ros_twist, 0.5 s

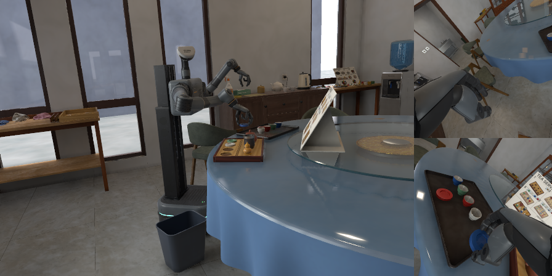R 480 -147 845, 1 0 -100, 99 11 2, 49, tips 17 13 124, 26 78 125, 6 79 125, -13 41 59. L 375 554 1046, -1 0 -100, -99 -11 1, 22, tips 17 -28 123, 25 -66 125, 6 -66 124, -13 -40 67. Base. Camera 820 -2041 1212, -29 93 -23, 96 29 -7

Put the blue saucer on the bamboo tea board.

right_twist: {linear: {x: -0.026, y: -0.194, z: 0.015}, angular: {x: 0.00, y: 0.01, z: -0.90}}
right_gripper: {position: 0.034}
right_thumb: {thumb_x: 0.000, thumb_y: 0.000, thumb_z: 0.000}
right_index: {index_x: 0.000, index_y: 0.000, index_z: 0.000}
right_middle: {middle_x: 0.000, middle_y: 0.000, middle_z: 0.000}
right_ring: {ring_x: 0.000, ring_y: 0.002, ring_z: -0.003}
left_twist: {linear: {x: 0.000, y: 0.000, z: 0.000}, angular: {x: 0.00, y: 0.00, z: 0.00}}
left_gripper: {position: 0.022}
left_thumb: {thumb_x: 0.000, thumb_y: 0.000, thumb_z: 0.000}
left_index: {index_x: 0.000, index_y: 0.000, index_z: 0.000}
left_middle: {middle_x: 0.000, middle_y: 0.000, middle_z: 0.000}
left_ring: {ring_x: 0.000, ring_y: 0.000, ring_z: 0.000}
cmd_vel: {linear: {x: 0.000, y: 0.000}, angular: {z: 0.000}}
